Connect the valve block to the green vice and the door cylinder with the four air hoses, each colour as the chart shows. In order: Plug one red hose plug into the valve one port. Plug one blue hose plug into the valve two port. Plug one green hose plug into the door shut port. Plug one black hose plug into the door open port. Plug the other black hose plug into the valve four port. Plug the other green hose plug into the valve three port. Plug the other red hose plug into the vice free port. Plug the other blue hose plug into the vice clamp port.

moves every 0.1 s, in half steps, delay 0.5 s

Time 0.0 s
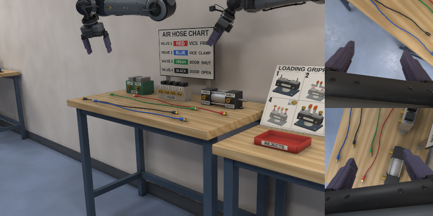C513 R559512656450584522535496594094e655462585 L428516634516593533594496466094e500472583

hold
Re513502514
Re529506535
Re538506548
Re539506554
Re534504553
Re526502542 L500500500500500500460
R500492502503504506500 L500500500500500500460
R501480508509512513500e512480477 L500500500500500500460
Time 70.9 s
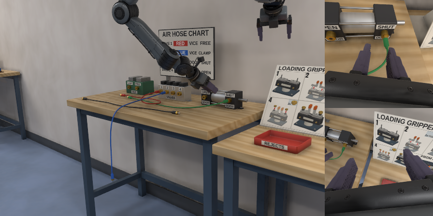C513 R612506584528574561593494464094e578461463 L556567641571561535545500411034e457470632

L431508499500536500500
L429512499500536500500
L429516499500536500500
L428518497500538498500
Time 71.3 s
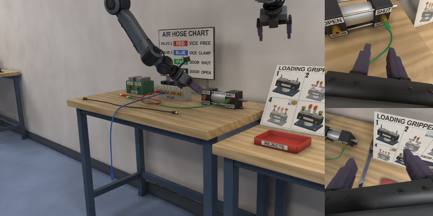C513 R612505584528574561593494464094e578461463 L542567640578561517521500402034e451461639

L428518497500538498500
L429520499500536500500
L427522500500536500500
L435520498498532500500
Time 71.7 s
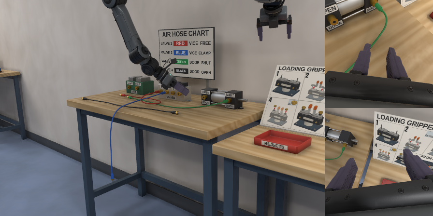C513 R612506584528574561593494464094e578461463 L524569640579561492490500400034e447453646

L449516500498526500500
L465510500500518500500
hold
hold
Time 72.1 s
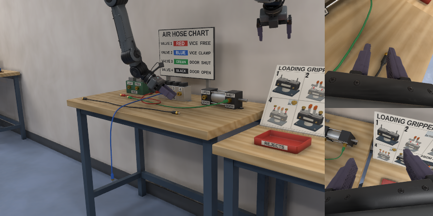C513 R612505584528574561593494464094e578461463 L508574640574560470462501407034e450452649

hold
L500500500
L507504495
L520514486
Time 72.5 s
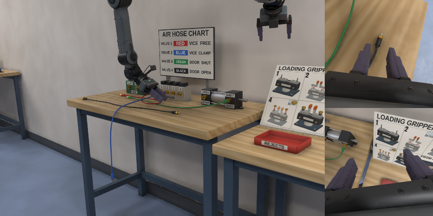C513 R612505584528574561593494464094e578461463 L500576640570560460450500413034e452454650

L538522476
L552530472500500502500
L552534472
L542538476
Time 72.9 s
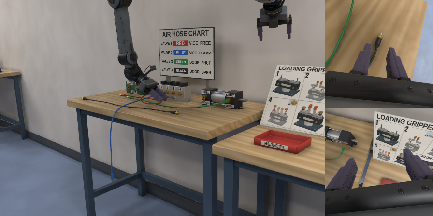C513 R612506584528574561593494464094e578461463 L500576640569560460450500413034e452454650

L525536483
L515530493
L506518499
L500508500
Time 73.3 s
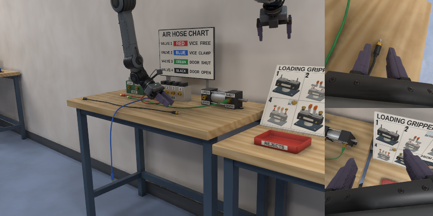C513 R612506584528574561593494464094e578461463 L509582634569560460450500413034e457458648

hold
hold
hold
L500500500500500500466
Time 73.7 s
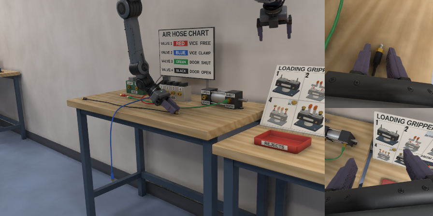C513 R613505584528574561593494464094e578461463 L514589631569560460450500413034e464466644

hold
hold
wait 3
L494488501
L486468503
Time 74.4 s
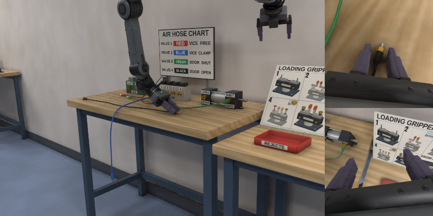C513 R612505584528574561593494464094e578461463 L514589631569560460450500413034e464467643

L483448509500494500500
L489434516500484500500
L500442522500476500500
L515466526500470498500
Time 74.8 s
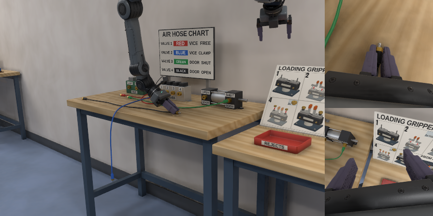C513 R613505584528574561593494464094e578461463 L514589631569560460450500413014e463466644

L529486525500464498500
L533494524500462500500
L532496527500464500500
L532496527500464500500
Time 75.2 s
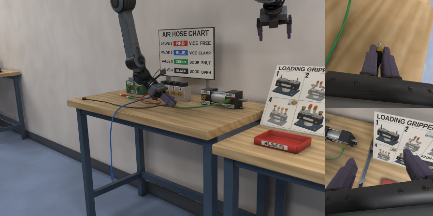C513 R612505584528574561593494464094e578461463 L511579633571561464455500411014e454457649

L532498527502462500500
L529498525502462500500
L527496525500464502500
L530496527500464502500
